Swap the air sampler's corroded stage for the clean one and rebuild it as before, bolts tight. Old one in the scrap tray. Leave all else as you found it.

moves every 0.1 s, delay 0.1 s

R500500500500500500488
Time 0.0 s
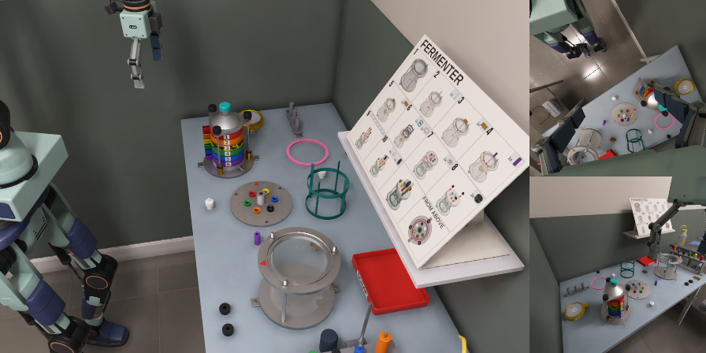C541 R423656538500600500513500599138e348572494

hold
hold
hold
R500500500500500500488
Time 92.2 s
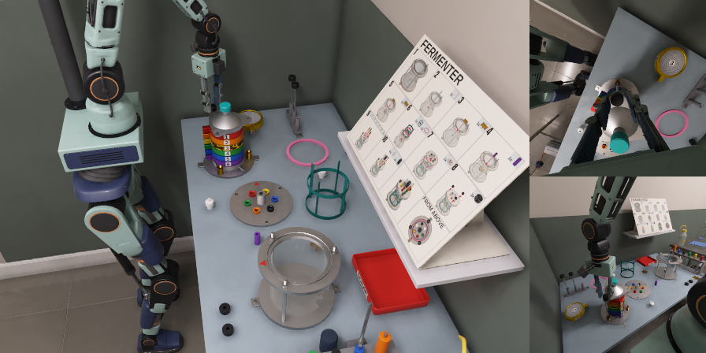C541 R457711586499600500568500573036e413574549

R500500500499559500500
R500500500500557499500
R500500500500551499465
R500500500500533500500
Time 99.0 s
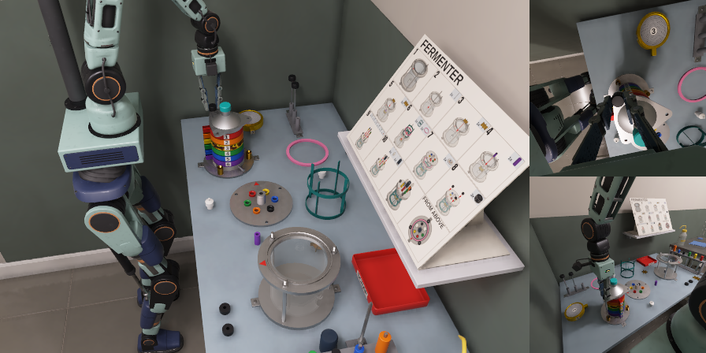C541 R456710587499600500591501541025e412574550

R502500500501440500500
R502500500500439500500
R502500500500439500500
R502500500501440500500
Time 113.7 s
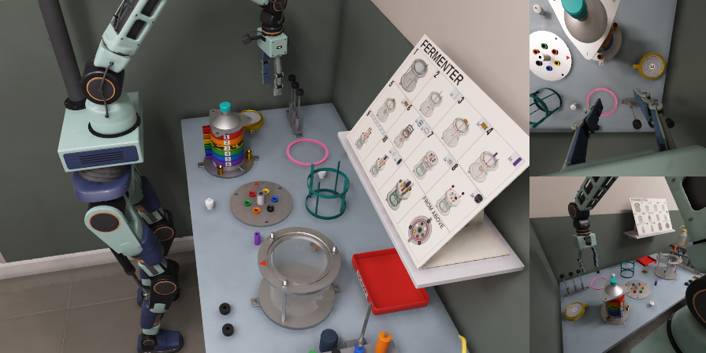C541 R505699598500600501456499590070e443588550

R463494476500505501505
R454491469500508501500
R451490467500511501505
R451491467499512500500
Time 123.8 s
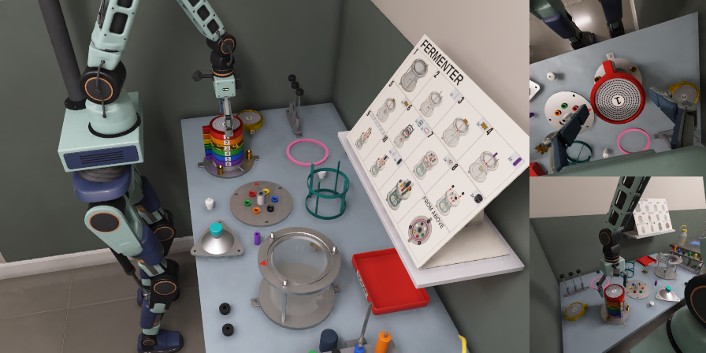C541 R469722573500600500480500598124e427579543

R500519500500500500460
R500509500500500500460
R500503500500500500460
R500500499500500500460
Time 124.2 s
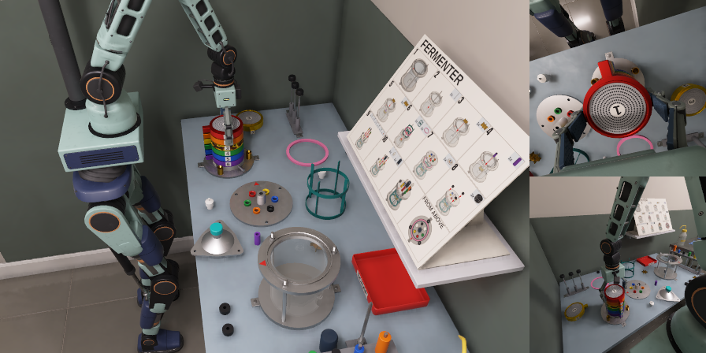C541 R469729573499600500480500598110e435583546

R500500499500500500490
R500500499500500500490
R500500500500500500490
hold
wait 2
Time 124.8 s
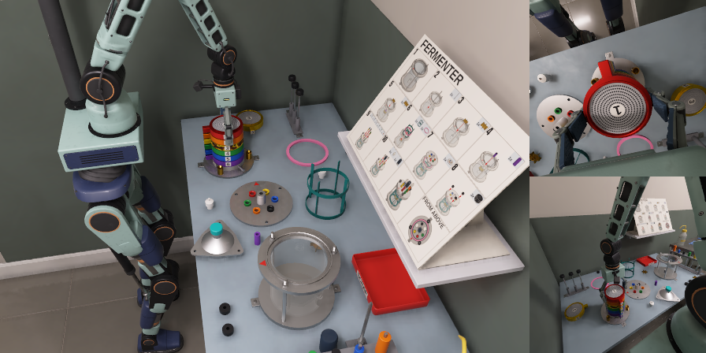C541 R469729573500600500480500598109e435583546

hold
R499492500
R498484502
R491478513
R483476525
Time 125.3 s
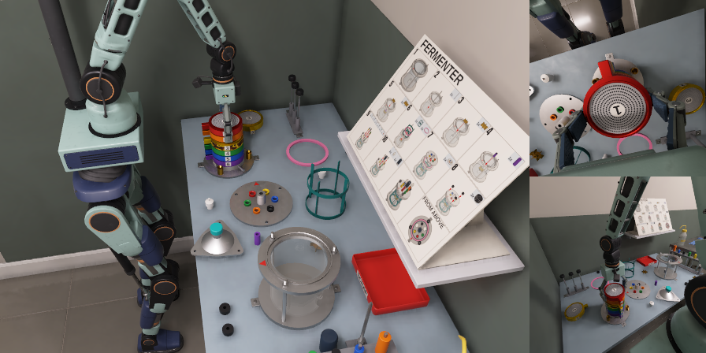C541 R468725574500600500481500598109e432581545

R475482537
R468491544
R466505545
R469517542
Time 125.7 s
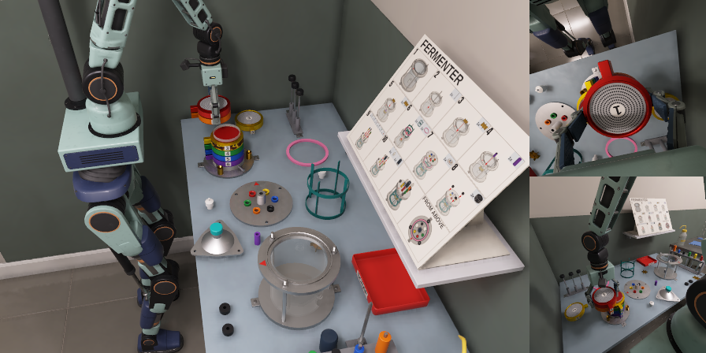C541 R456719590500600499481501598109e423578550

R476532536
R482543530
R484549527
R486546524501501500500
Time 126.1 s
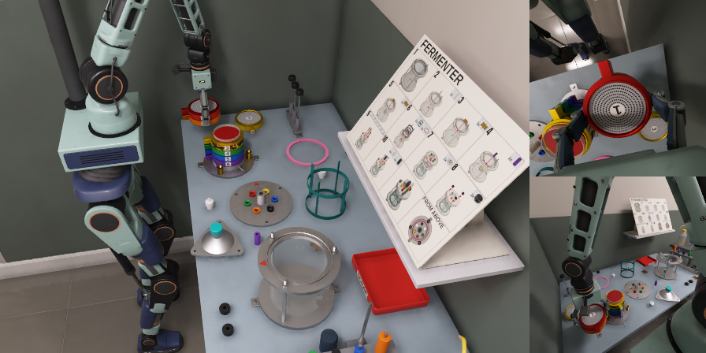C541 R445735605499600499481500598109e430584566

R489535518
R493523511
R497510505
R499502502
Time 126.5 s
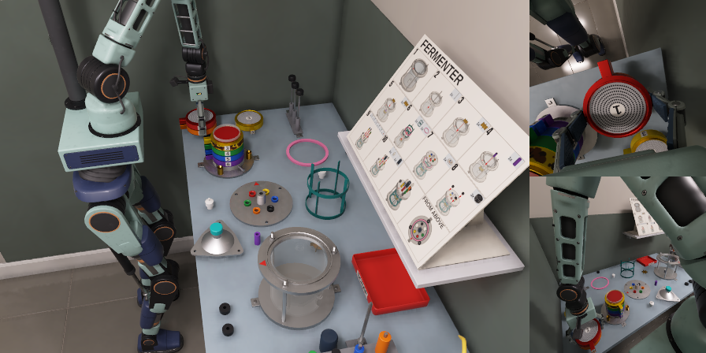C541 R441749612499600500481500598109e434595583

hold
hold
R501506499
R502514499
R501517500
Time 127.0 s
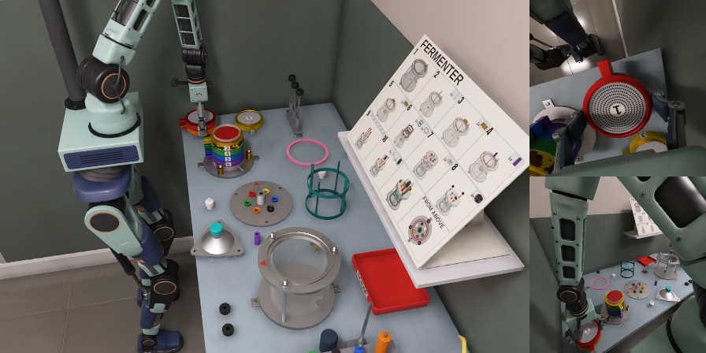C541 R441750612499600500482500598109e434597585

R501514500
R501510500
R500507499
R500503500
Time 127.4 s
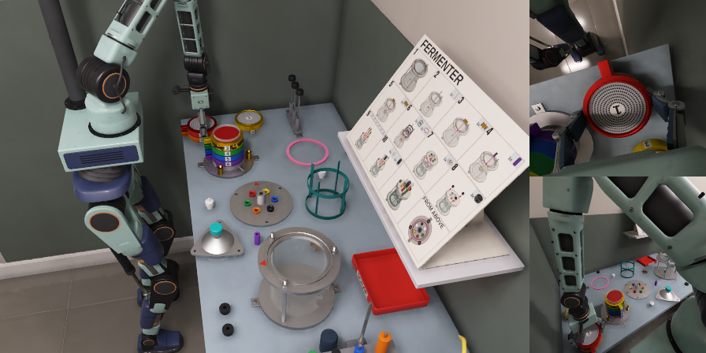C541 R442757612499600500482500598109e436602590

hold
hold
hold
R500500499499500500514
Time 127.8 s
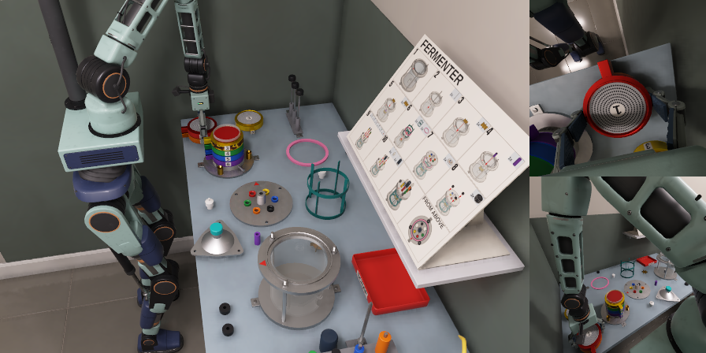C541 R442758612499600500482500598109e436603591

hold
hold
hold
hold
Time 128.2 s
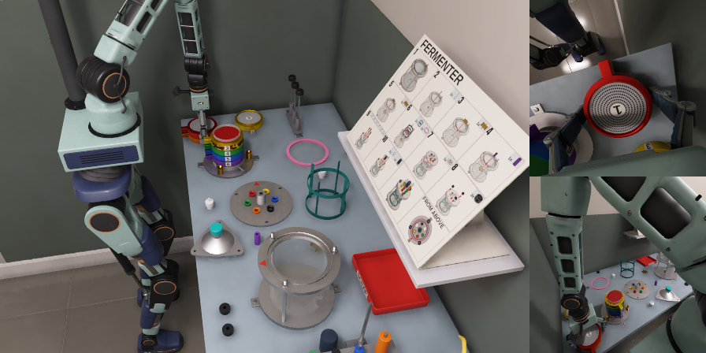C541 R442758612499600499482501598123e436603591

hold
R500491500
R500479500
R501465495
R503455489e493467456
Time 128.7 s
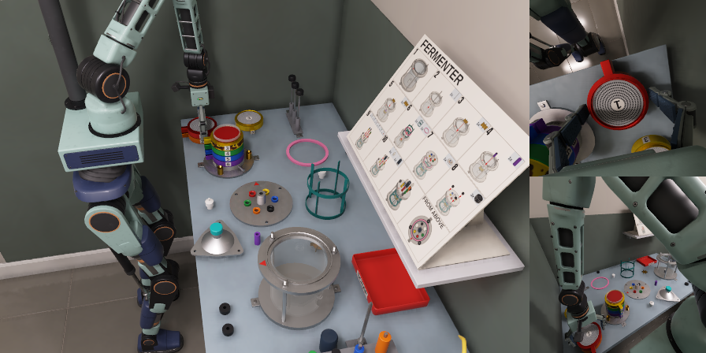C541 R442752612499600499481501598123e435599588

R506451479e491465447
R509453470
R513456466
R518462463500500501497
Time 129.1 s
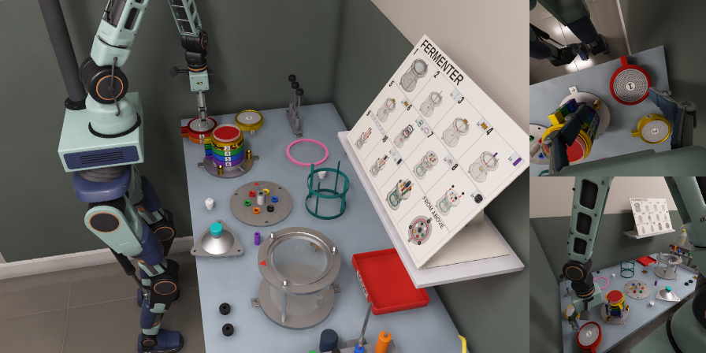C541 R445731602500600500481500598123e430585567

R527471460
R534481458500500501495
R538488458500499500500
R537490461
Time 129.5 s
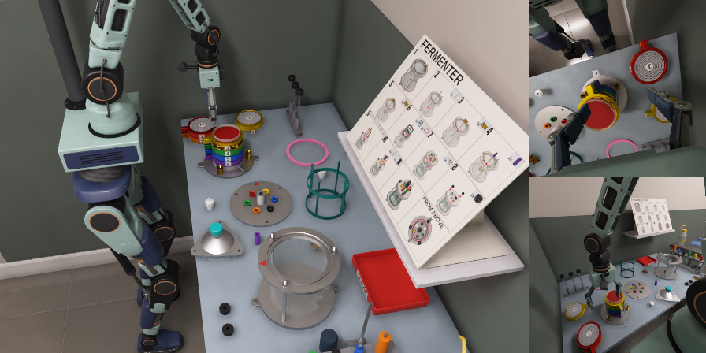C541 R458720584499600500481499598118e423578549

R528492470499499500500
R518494479
R508497490
R503498497499500499497
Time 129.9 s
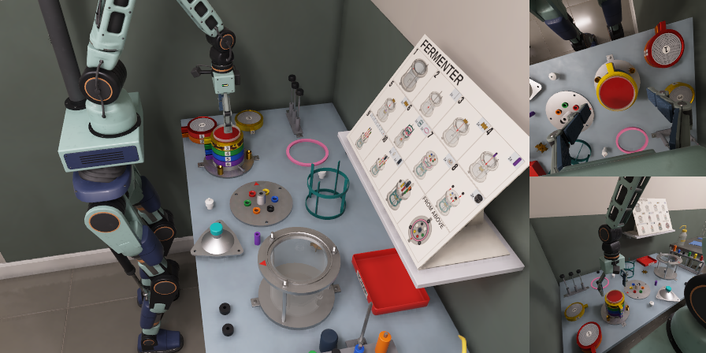C541 R468717573499600500480500598118e424577543

hold
R500500501
hold
hold
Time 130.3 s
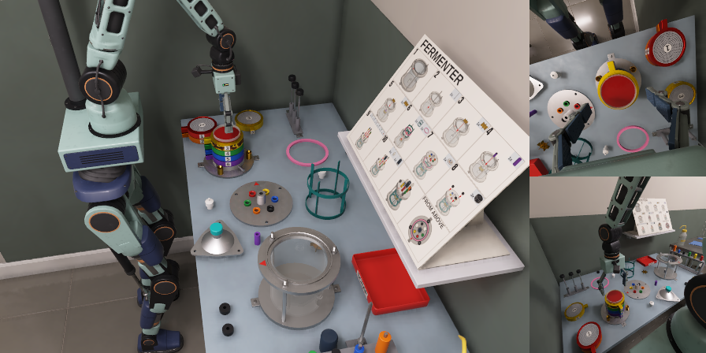C541 R469716573500600500480500598115e424577543

hold
R500506500501500500496
R499513500501500500489
R499520500
R499522501
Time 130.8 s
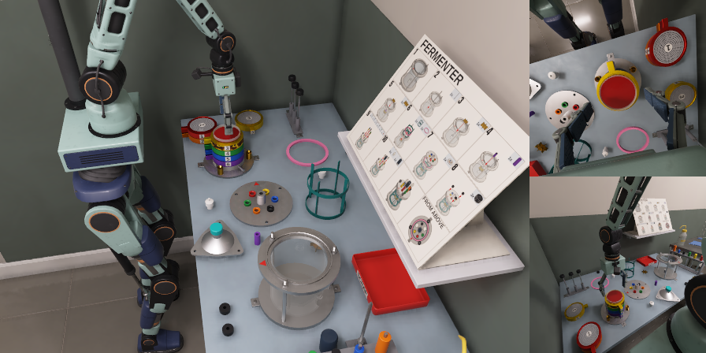C541 R469719573500600500480500598106e426578543

R499519500
R499514500500500500483
R500507499
R500502500
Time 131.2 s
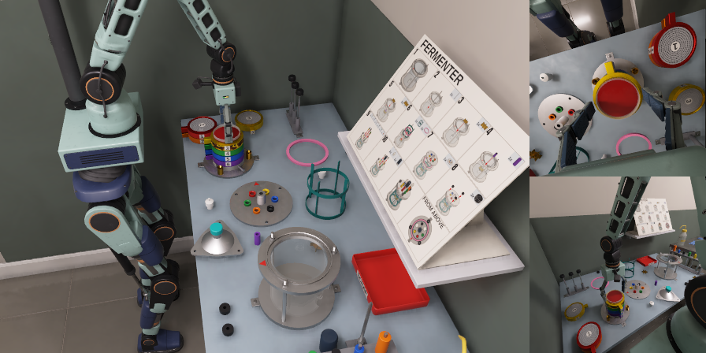C541 R468727573499600500480500598099e433582545

hold
hold
hold
R501492501500499500500
R501484505500496500500
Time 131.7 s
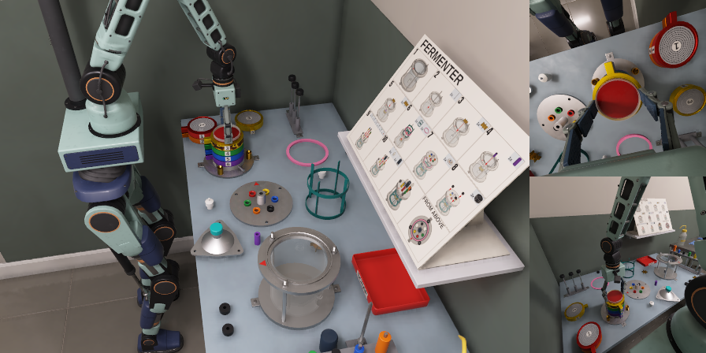C541 R468728573500600500480500598090e433582545

R504481515500487500500
R507484525500477500500
R511489534500470500500
R512495540500467500500e519510505
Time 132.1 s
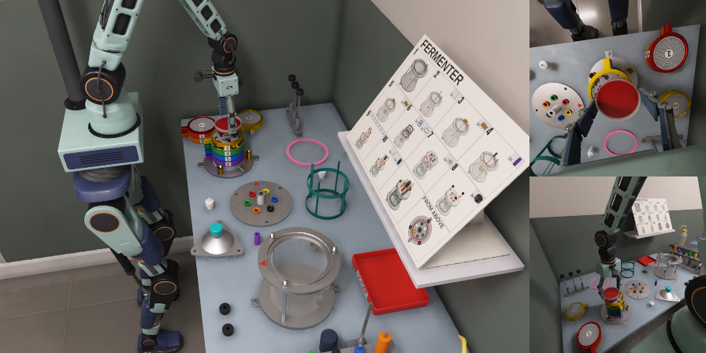C541 R470721579500600500461500592090e430580545

R513504546500466500500
R515513548500466500500
R515519550500465500500
R515521548501465500500
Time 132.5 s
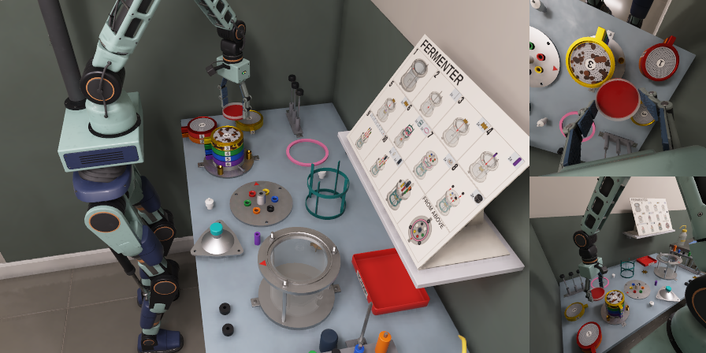C541 R475722598500600500421500561090e441587550

R514524547501465500500
R514527545501466500500
R512527540501469500500
R511525534501472500500
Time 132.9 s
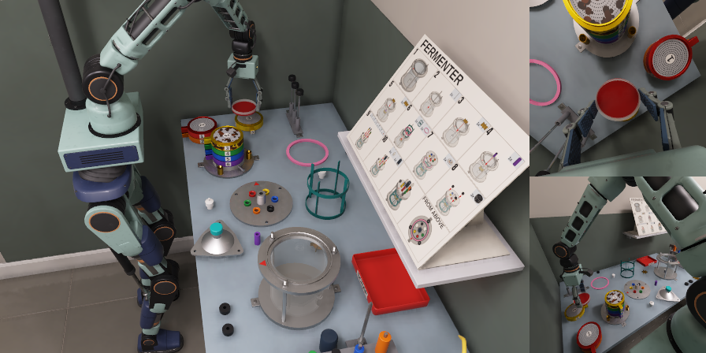C541 R482732619499600499401499513090e456603560

R508519524501479499500
R505512515501487499500
R502505507
hold
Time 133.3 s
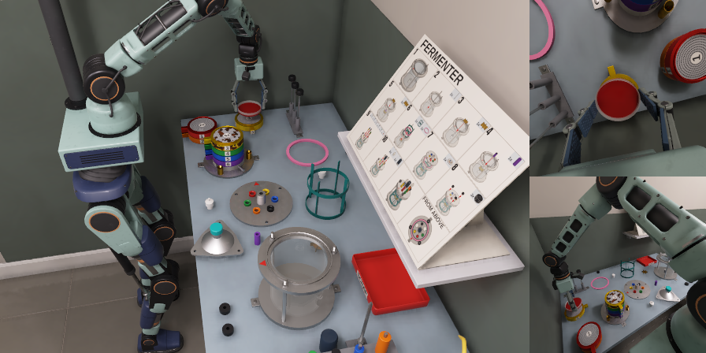C541 R485741630499600500402499480090e462614567

hold
hold
R500500500500500500500
R500501500
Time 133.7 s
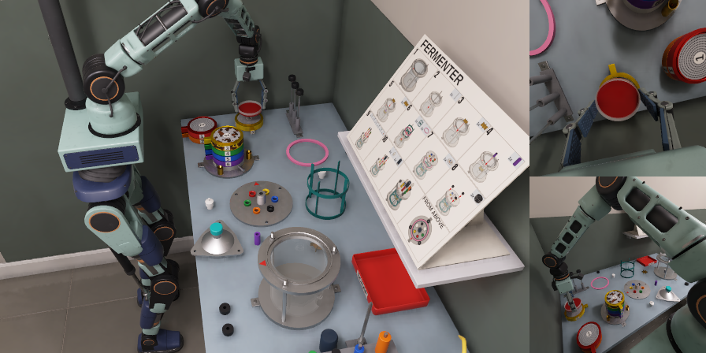C541 R485741631499600500402499479090e463615567

R498508502
R496515503499500499500
R497519503
R499518501
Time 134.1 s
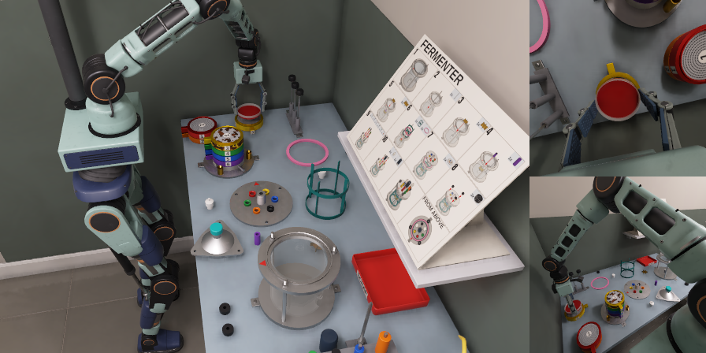C541 R484746631500600499402500479090e463616569

R500515499
R500510500
hold
R500502500
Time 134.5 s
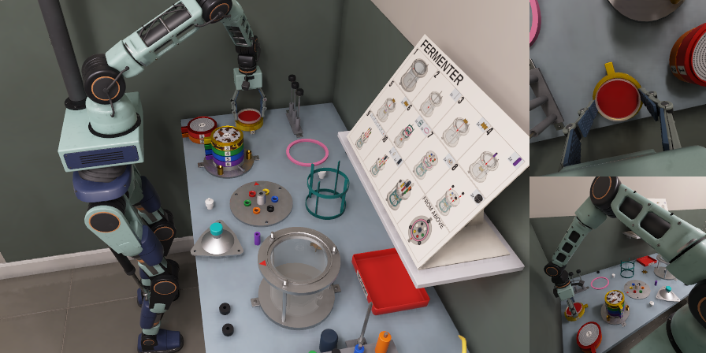C541 R484751632500600499402500479090e464620572

hold
hold
R500502500500500500513
hold
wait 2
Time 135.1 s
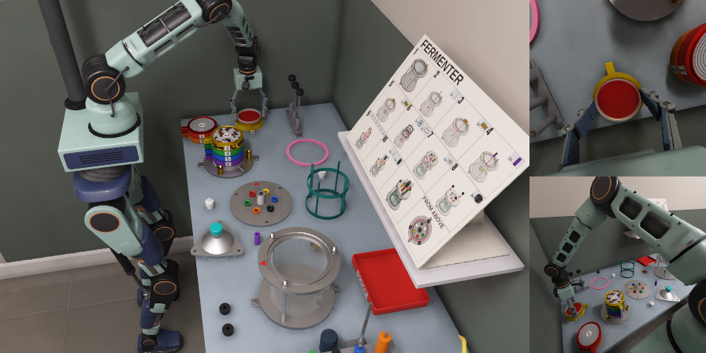C541 R484751632500600499402500479098e464620572

hold
hold
R499491496499500501500
R497481489497502502505
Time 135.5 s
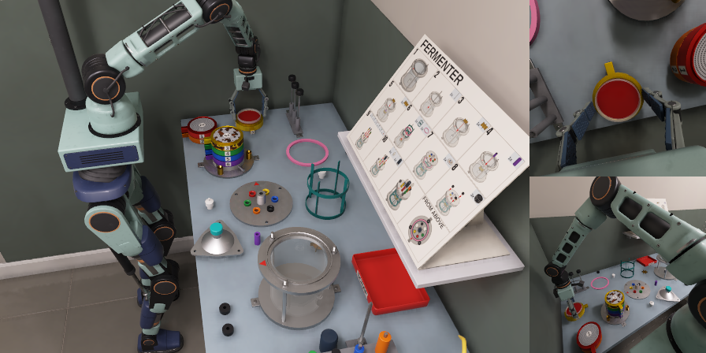C541 R484751631500600499402500479103e464620572

R493474473492506504500e497486486
R489473457485511507516e497487487
R487475447478520509500
R486478441471528508516
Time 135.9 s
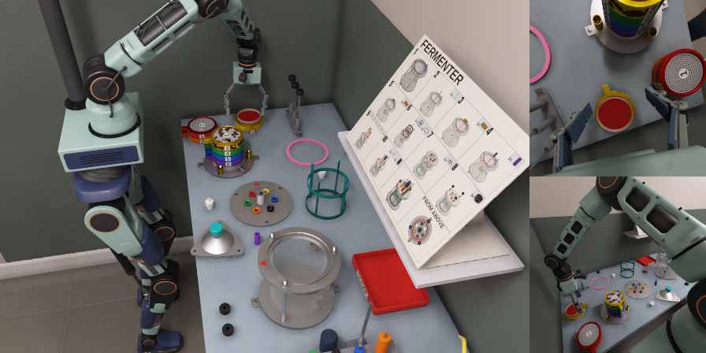C541 R481740617491598484401490493118e462615567

R486480441467529507500
R486479441465527506509
R488479445466523504500
R489481452469518503500
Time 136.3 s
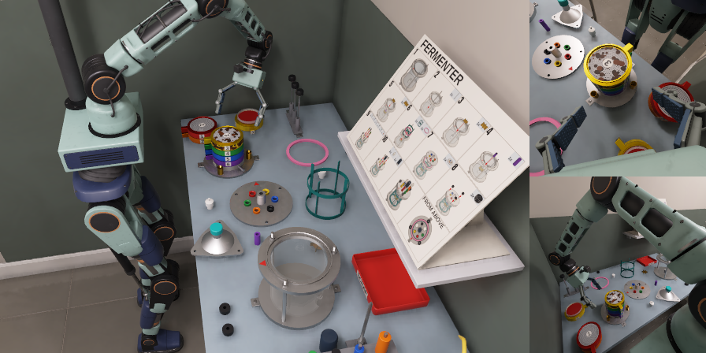C541 R475731592469580449408489538134e462616571

R492486466477512503500
R495492478485507502500
R499496489493503500500
hold
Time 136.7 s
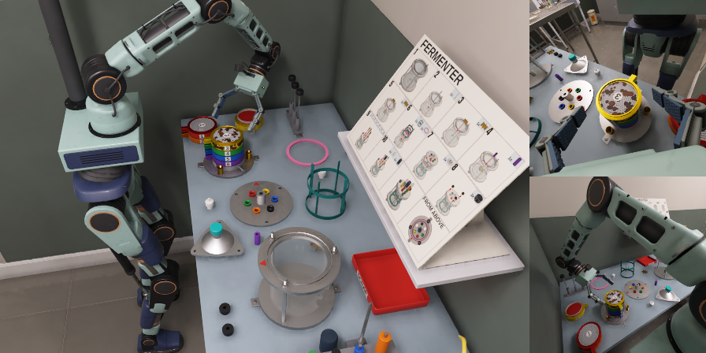C541 R472726579457562434416500555134e463622574

R500500500
hold
R500501500500500500492
R498505498500500501500
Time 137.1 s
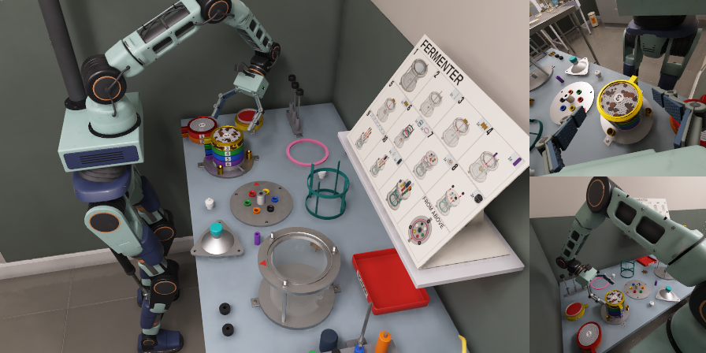C541 R472726579457562434416500555134e463622575

R497510495500500501492
R495513492
R493512489
R493510489
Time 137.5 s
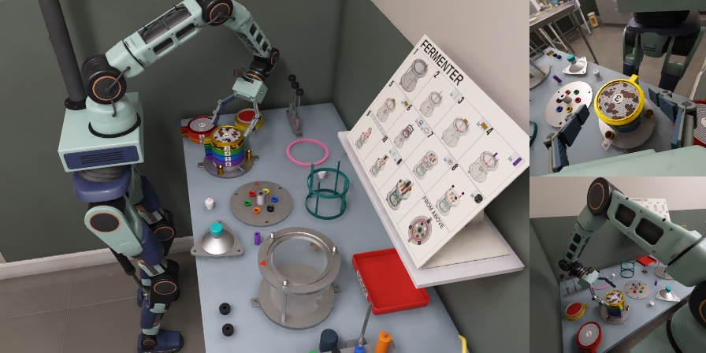C541 R470731576457561434416500555124e464623575

R494508491500500500460
R497505495500500500460
R499501499500500500460
R500500500500500500460
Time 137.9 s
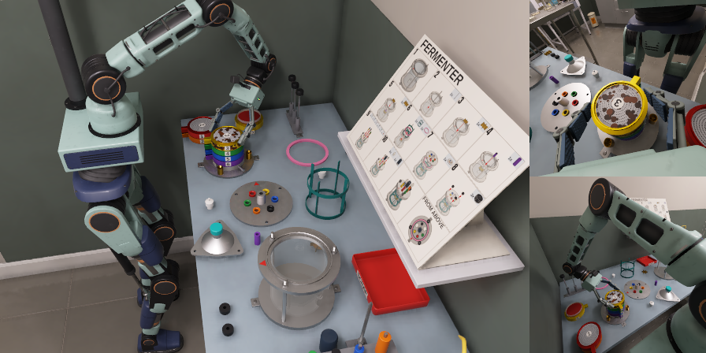C541 R468733573457561434416500555108e465623574

R500500500500500500490e502501497
R500500500500500500490
R500500500500500500490
hold
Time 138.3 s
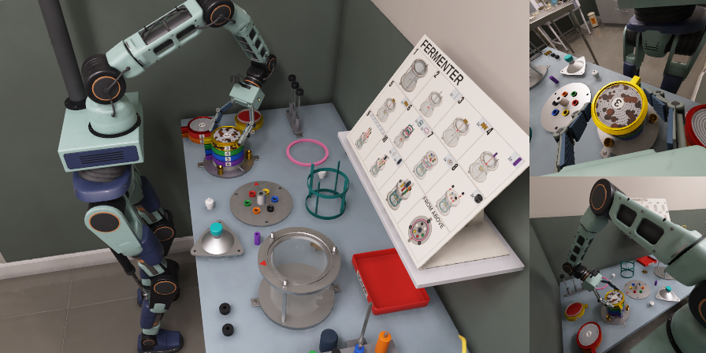C541 R468733573457561434416500555108e465624573

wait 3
R500492500
R502484498500499500500
R508479487500496500500
R515478474500492500500
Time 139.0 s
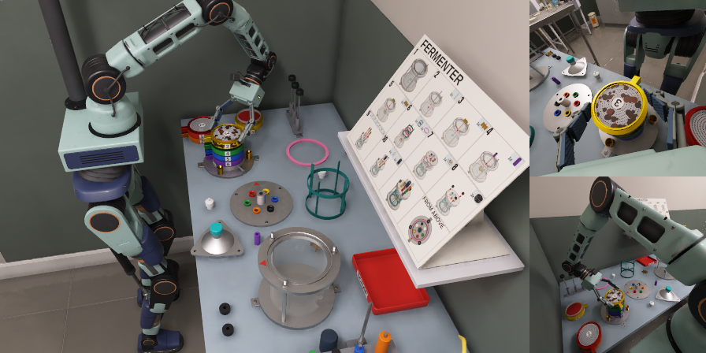C541 R469730573457561434416500554108e464621572

R523478462500487500500
R528477453500484500500
R530477451499483501500
R531478450499483500500
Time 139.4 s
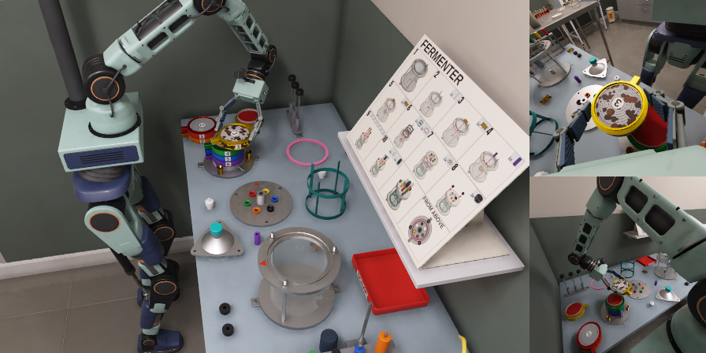C541 R478721557470562427408500538108e461611565

R531481450499483500500e490479476
R532484449500482500500
R532489450500482500500
R531492454499483500500
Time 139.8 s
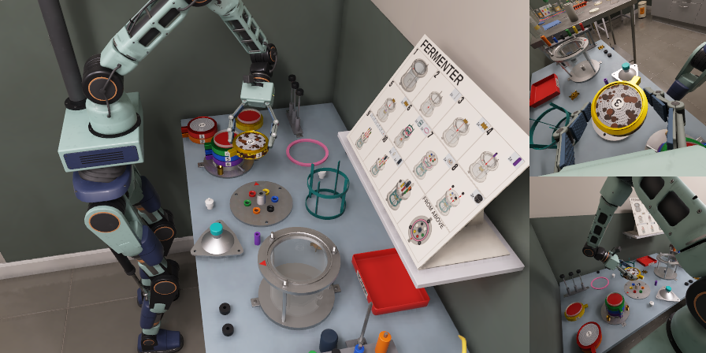C541 R492713535490562422401500513108e456601555

R524496464499486500500
R517498476500491500500
R513499482500493500500
R514500482500493500500
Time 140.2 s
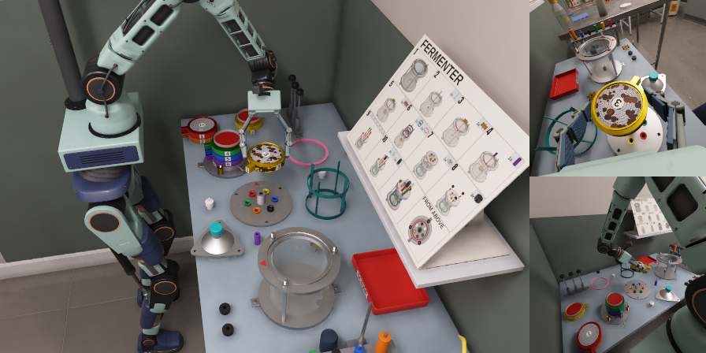C541 R502711519505561421400499493108e453597548

R522503472500489500500
R532506461500486500500
R538509457500485500500e506505478
R542513457500485500500
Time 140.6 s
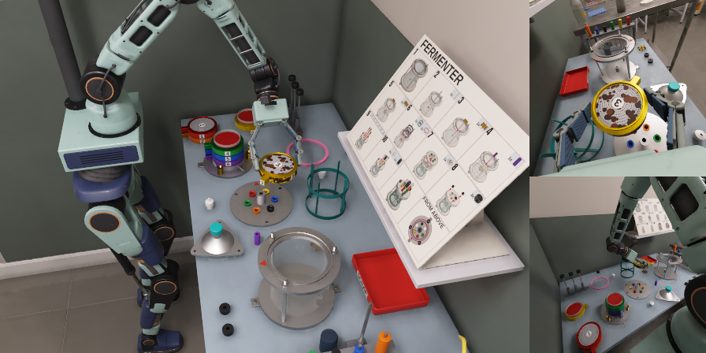C541 R512712508517561423403499477108e453597544

R544516460500485499500
R544519463500486499500
R545521464500487500500
R546522464500487500500
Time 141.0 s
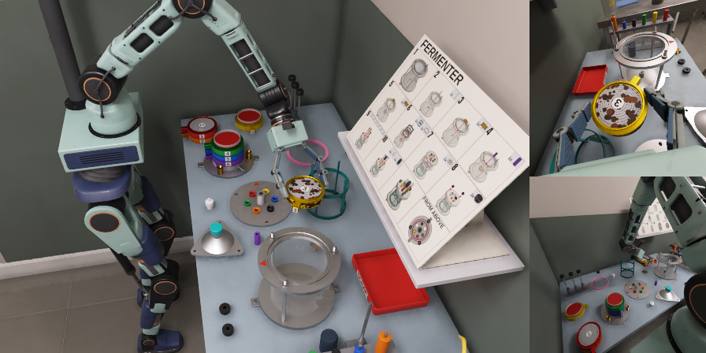C541 R531719490533561428410499457108e459603535

R546522465501487499500
R546521466501488499500
R546522465500488499500e515533473
R546522465500488499500
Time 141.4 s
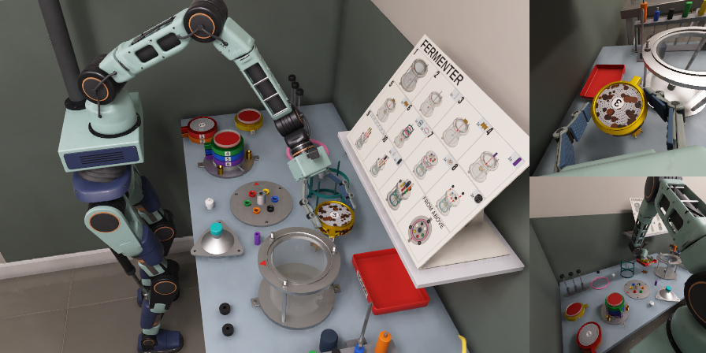C541 R550729475545562436419499442108e467615526

R546522465500487499500
R546521465500487499500
R545522466500488499500
R543520468500489500500
